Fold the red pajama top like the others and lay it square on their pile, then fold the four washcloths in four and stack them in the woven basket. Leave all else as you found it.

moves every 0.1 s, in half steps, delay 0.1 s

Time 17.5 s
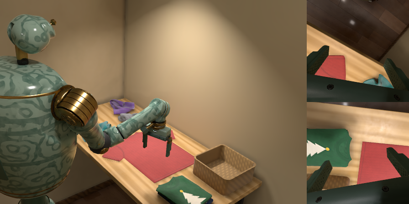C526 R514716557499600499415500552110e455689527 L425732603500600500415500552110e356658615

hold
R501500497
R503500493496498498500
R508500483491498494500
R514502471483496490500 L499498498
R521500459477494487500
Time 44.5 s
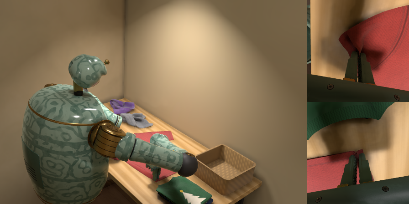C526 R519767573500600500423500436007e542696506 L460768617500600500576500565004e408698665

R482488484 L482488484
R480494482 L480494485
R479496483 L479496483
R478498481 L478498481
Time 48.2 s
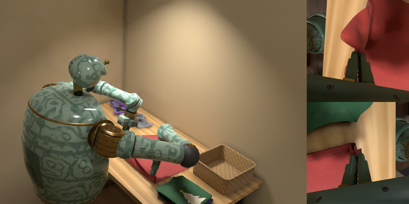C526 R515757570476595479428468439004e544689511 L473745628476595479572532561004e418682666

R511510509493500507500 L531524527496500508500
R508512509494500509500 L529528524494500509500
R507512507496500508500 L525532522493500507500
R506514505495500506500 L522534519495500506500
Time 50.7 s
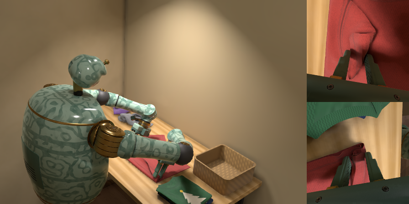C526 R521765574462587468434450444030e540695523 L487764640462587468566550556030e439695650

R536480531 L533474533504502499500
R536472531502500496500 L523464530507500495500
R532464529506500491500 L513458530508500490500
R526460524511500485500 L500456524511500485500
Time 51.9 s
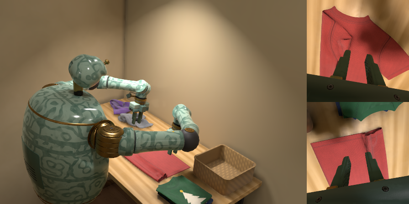C526 R539736589489599490424485437030e544677521 L487734660489599491576514564030e421677665

R506444505511500488500 L477448530511500488500
R504454502508500490500 L478458525509500492500
R503470501505500494500 L486472515505500494500
R500486500 L495488506
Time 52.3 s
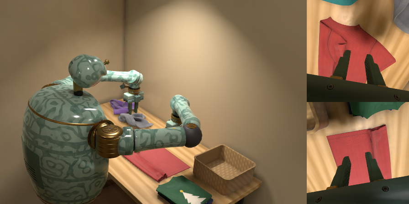C526 R540723590499600499423498436030e545670518 L482723667499600500577501564030e410671669

hold
hold
hold
B502500497
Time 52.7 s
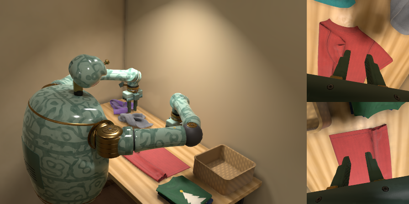C526 R540722590500600500423500436030e545669517 L481722668501600501577499564030e409671670

B505500489
B510500479
B515500470
L502500499 B517500465
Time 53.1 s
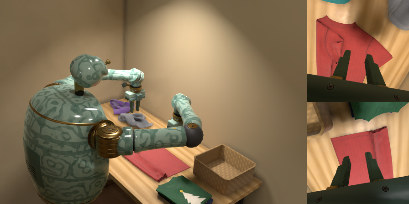C526 R543722587500600500421500439030e546669514 L487721667501600501579499562030e415671671

B517500464
B516500467
B513500474
B508500484
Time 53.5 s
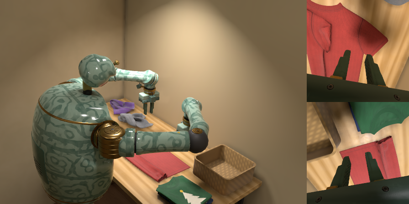C526 R555722578500600500415500447030e549669505 L507722663501600501585499553030e435671675

hold
L494498499500500500500
hold
hold
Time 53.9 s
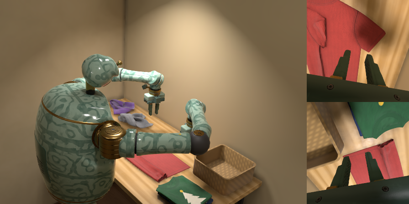C526 R557722575500600500413500450030e550669503 L512722662500600501586499550030e441671676

L502500499
hold
hold
hold
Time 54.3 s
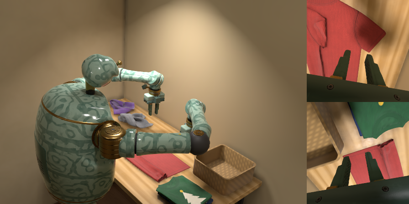C526 R557722575500600500413500450030e550669503 L512722662500600500586500551030e441671676

hold
R500514510500498500497 L505514507500498500497
R503530522500496500500 L512530514500496500500
R505546535500494500500 L520546523500494500500
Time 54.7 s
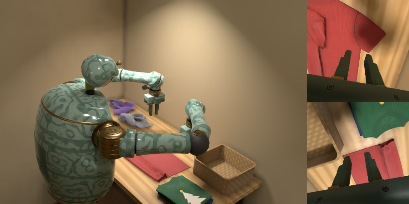C526 R557724577500600500414500449027e550670504 L513724662500600500586500551027e441672676

R506556544502492499500 L524558527500492500500
R505562547502490499500 L525564529500490500500
R507564549502490499500 L527564530502490499500
R507566549502492499500 L527564530502492499500
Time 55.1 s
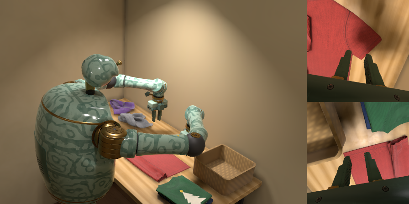C526 R559737587499600500418499443027e548678513 L518737669499600500582501557027e446678673

R508566550502492499500 L527566530500492500500
R508564550502490499500 L527564530500492500500
R505560547501490497500 L525560529502492499500
R506548537501494497500 L521550524501492497500
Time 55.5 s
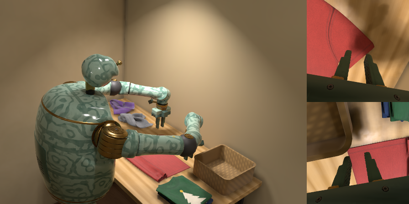C526 R561752598499600499422499438027e543687526 L525751675499600499579501562027e453686668

R504534527503496498500 L516536516501494497500
R502518513 L508516509
L501504502
hold
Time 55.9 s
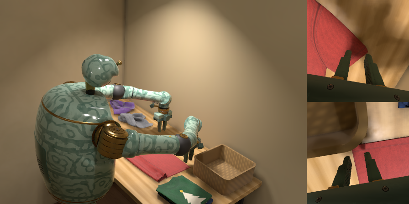C526 R562758602500600500423500436027e538692534 L528758679500600500576500565027e458690663

hold
hold
hold
L500496500
hold
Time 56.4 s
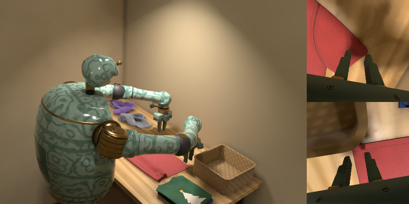C526 R561758602500600500423500436027e538692534 L528758679500600500576500565027e458690663

hold
hold
R497510499 L499510498
R497522499500498500500 L499522498
R496528501 L498528501
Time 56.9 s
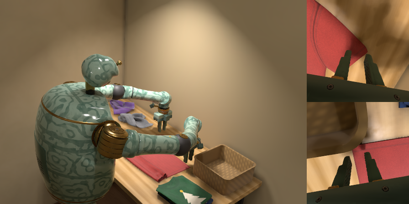C526 R561759602500600500423500436027e538692534 L528759679500600500576500565027e458691662

R494530499 L499530503
R494528499 L498528501501500502500
R496524498 L499524498
R499512498 L499512498
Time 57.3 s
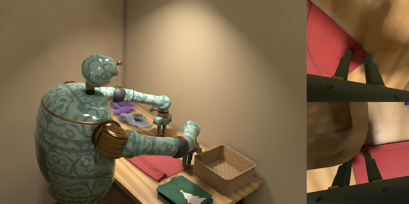C526 R560766602500600500424500435027e536696535 L528765679500600500576500565027e460694660

R499502498498500501500
hold
L500500500
hold
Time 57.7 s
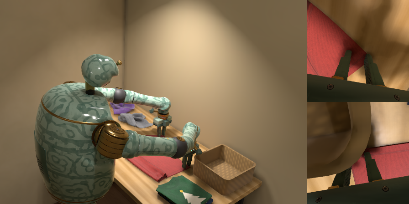C526 R560767602499600499424499435027e535697536 L528767679499600500576500565027e460695659

hold
hold
R498502501 L499502498
R500504500 L499504498
R499506498
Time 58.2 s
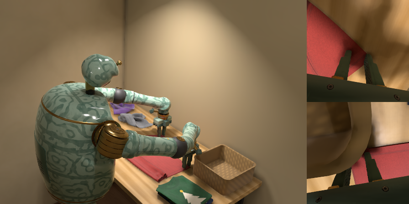C526 R560767602500600499424499435027e535697536 L528767679499600500576500565027e460695659

L500504500
L500506500
hold
hold
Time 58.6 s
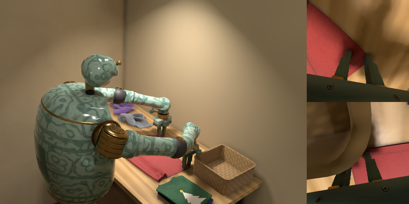C526 R560767602500600499424499435027e535697536 L528767679500600500576500565027e461695659

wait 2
R500506500500500500490 L499506498500500500490
R500506500500500500490 L499504498500500500490
R499506498500500500491 L498506501500500500491
R499504498502500499491 L498506501500500500491
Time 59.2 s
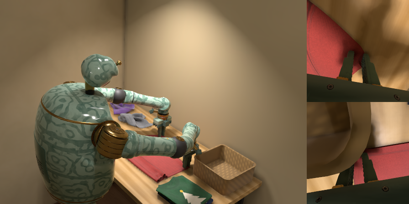C526 R560767602500600499424499435017e535697537 L528767679500600500576500565010e460695659

R500506500502500499495 L498504501501500502495
R500506500500500500500
L498506501
hold
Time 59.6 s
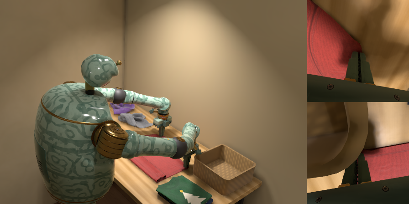C526 R560767602500600500424500435004e535697536 L528767679500600501576500565002e461695659

hold
R500504500500500500490
hold
R500506500
hold
hold
hold
hold
hold
hold
hold
hold
hold
hold
hold
hold
hold
hold
hold
L498508501
L498506501
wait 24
L498508501
hold
L498506501
hold
hold
hold
hold
hold
hold
hold
hold
hold
hold
hold
hold
R499502498 L497496499500500500500
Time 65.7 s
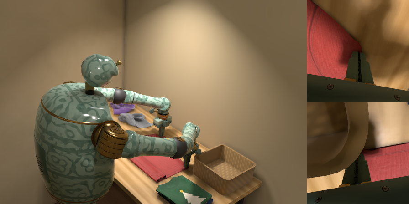C526 R560767602500600500424500435003e535697536 L528767679500600501576500565002e461695659

R499498498502500499500 L493488497501500497500
R499494498503500498500 L492476496502500496500
R498490497504500495500 L493468493502500496500
R497488495504500495500 L492462491504500495500
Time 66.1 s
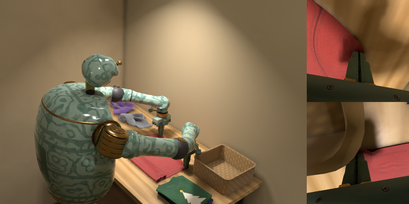C526 R560767602502600501424502435003e536697534 L527764678502600502576498565002e457694662

R495486496504500495500 L489460491504500495500
R497484495504502495500 L485456489504500495500
R495482496505500494500 L480454482504500495500
R494482495505500494500 L474452476505500494500
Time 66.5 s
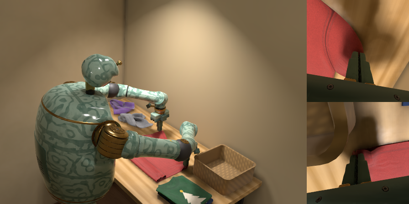C526 R559764601506600504424507436003e539696530 L524755676506600505576492565002e450690668

R492482491505500494500 L470452474505500494500
R490482492507500493500 L465454470505500494500
R489486491507500493500 L463458467504500492500
R489488491505500494500 L459466465504500492500
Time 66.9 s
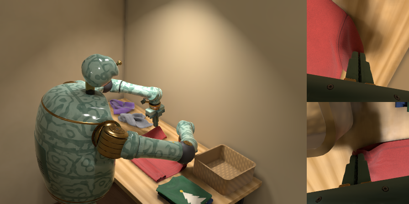C526 R558760600512599510424515436003e542694524 L517744670512599510575485564002e440685675

R489488491505500494500 L456472464505500494500
R488490489507500493500 L458476463505500494500
R488492489507500493500 L457482462505502494500
R489496488505500494500 L454490461505502494500
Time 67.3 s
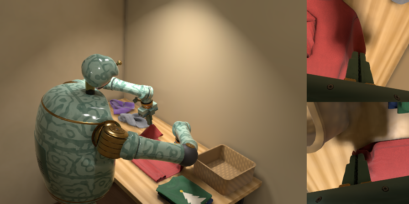C526 R555757598517597514426523437003e544694518 L507739662518597514574477563002e431682678

R489498491505500494500 L453496459505500494500
R487500492507500493500 L453502459505500494500
R488502489507500493500 L456508460505500494500
R488504489505500494500 L457516462505500494500
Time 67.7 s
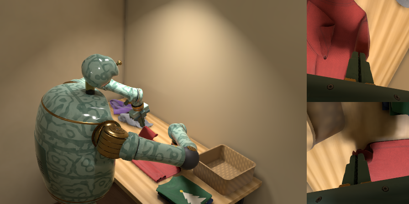C526 R553757596523595519427530439003e544694514 L497738653523595519573470561002e423682680

R489506491505500494500 L458522463507500493500e482504502
R490508490506500491500 L459526465507500493500e486510500
R489508491506500491500 L462530465505500494500
R490510492507500493500 L464536469505500494500
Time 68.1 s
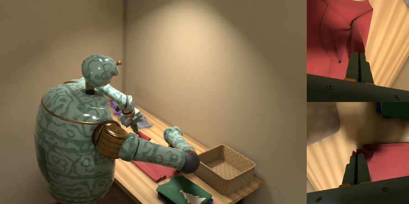C526 R551759594528593523429537440003e545696510 L488744645528593524571463560002e419684680

R493512493507500493500 L466542472505500494500
R491514494505500494500 L471544476505500494500
R492512496505500494500 L479542480505500494500
R495510496505500494500 L483538485505500494500
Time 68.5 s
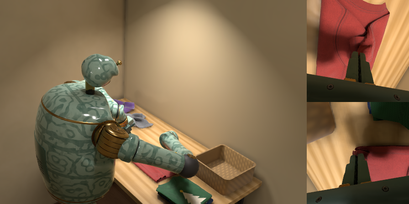C526 R549762593533590528431543442003e544699507 L481753640533590528569457558002e417690679

R498512497504500495500 L487536487504500495500
R498510497504500495500 L489532491504500495500
R499508498505500497500 L490530492504500495500
R497508499503500498500 L493524493
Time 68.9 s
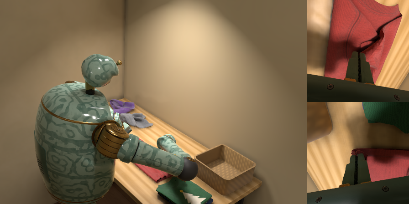C526 R548764592537588531433548443003e543701505 L478761637536588531567452557002e416697677

R498506497502500496500 L494518495501500497500
R499502498
hold
L500500500
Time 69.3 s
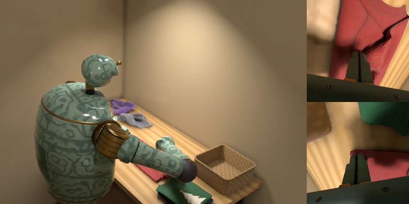C526 R548765592538587532434550444003e542703504 L477764637538587532566451556002e415699676

R500500500
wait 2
L495498496
L493498493502500499500
L489498491
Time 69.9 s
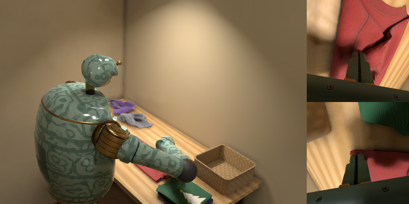C526 R548765592538587532434550444003e542703505 L477764636538587532566450556002e415699676

L486498490
L486500490
L486500490
L488498489
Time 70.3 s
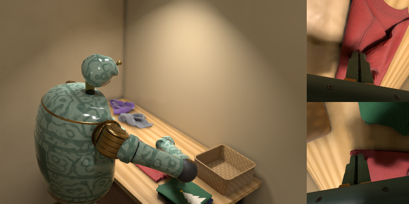C526 R548765592538587532434550444003e542703505 L474764634538587532566450556002e415701676

L490498492
hold
hold
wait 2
R500500500500500500525 L499500498503500501526
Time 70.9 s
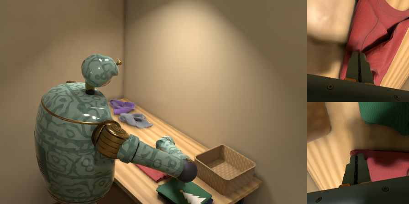C526 R548765592538587532434550444003e542703505 L472764633538587532566450556002e414702675

hold
L500500500500500500500
hold
hold
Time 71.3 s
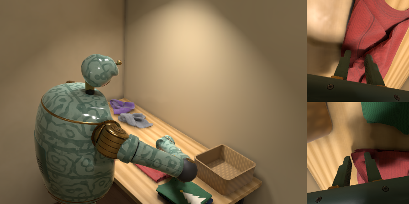C526 R548764592539586532434550444026e543702505 L472764633538586533566449555028e415702675

hold
R498506497
R490504492 L499496498497500502500
R482498484 L499492498495500506500
R474490476e504492485 L497490499494500509500
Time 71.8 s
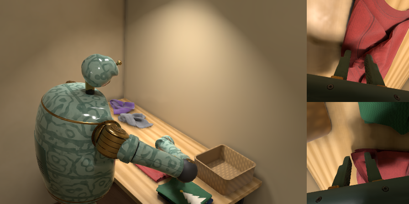C526 R547764591539586532434550444027e543702504 L472764633537587532567451556028e414702675

R470484474 L499488498492500510500
R469476473499502503500 L499484498489500512500
R466470472501504504500 L500482500487502513500
R465462473500512510500 L502476503489504515500
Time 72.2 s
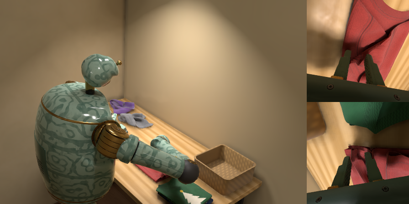C526 R541760585538587532433549445028e543701501 L472761633529592525571461559028e415698677

R463458477497520514500 L502472506490508517500
R460456484497526517500 L502466513490512517500
R456454489498528518500 L502458521490516517500
R454450493498528518500 L502452528490520517500
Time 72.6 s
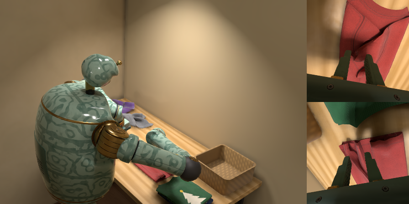C526 R532751581533591526420541457028e545697500 L472754635519597516579476556028e415691679

R453452496496528519500 L502450535491520516500
R456454499496528519500 L503452539491520516500
R458456502498528518500 L503454539490520517500
R461460503497528517500 L505458540491520516500
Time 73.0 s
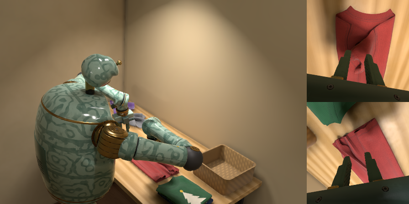C526 R522740580524595520408529475028e547690507 L473743643508599506589490544028e410682681

R466466499496530515500 L507464539493520514500
R468468500496530512500 L508468536495524511500
R468468500498530511500 L509470535499526506500
R468468500497532509500 L510472537501526502500
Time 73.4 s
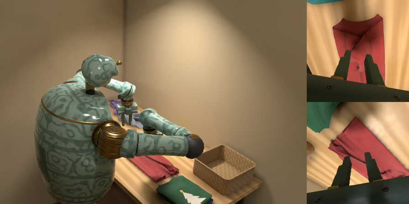C526 R514733581518597513402519497028e547681514 L475735651500600500596500528028e410677682

R468468500495532511500 L512472535500526500500
R470470501495532511500 L515474536500528500500
R471472503497532509500 L516476538500528500500
R471474503497530509500 L518478536502526499500
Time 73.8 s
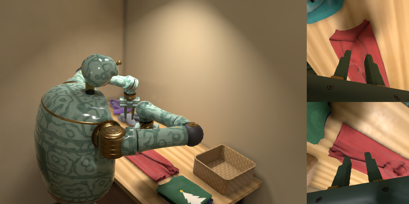C526 R507726581513599507403511521028e547671521 L478729659499600500600501507028e410675682

R472474505497530509500 L516478535502526499500
R475478505497530509500 L516480535500526500500
R476480507497528509500e491480518 L516482535500524500500
R477482506497526507500e495486513 L517486532501522502500
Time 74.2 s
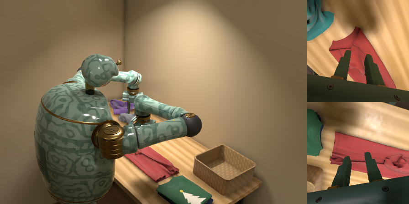C526 R501721583507600503410505543028e545663525 L482724667500600500599500487028e411674682

R482484505497524507500 L516490528500520500500
R485488506497520507500 L513492523502518499500
R487490506499518506500 L511494519502516499500
R491492504498514504500 L510494518500512500500e507494500
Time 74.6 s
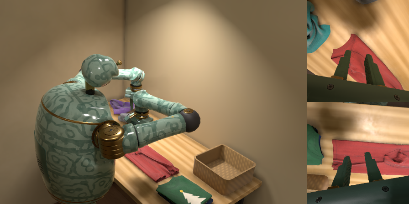C526 R497718584502600501418501558028e543659528 L486722673500600500596500472028e414674682

R492494503498512504500 L507496514500510500500
L503498508
R497500499
L500498500
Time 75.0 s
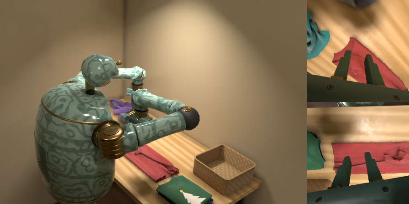C526 R496717585500600500423500564028e543658529 L487722676500600500594500466028e415674682

hold
R500498500500500500503 L501500497500500500503
R502502496502502499500 L506500491500502500500
R505506489 L514500481500506500500
R507508486502504499500 L522500468500508500500
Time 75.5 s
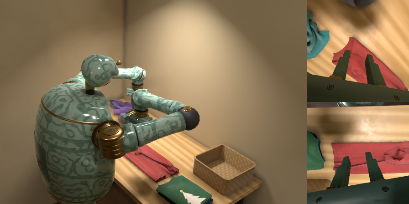C526 R496717585500600500423500564031e543658529 L488722675500600500594500466031e416674682

R510510483503506498500 L526502460500508500500
R513514479505506497500 L532506454500510500500
R514516478504506495500 L537506448500510500500
R517520476504508495500 L544508441500512500500
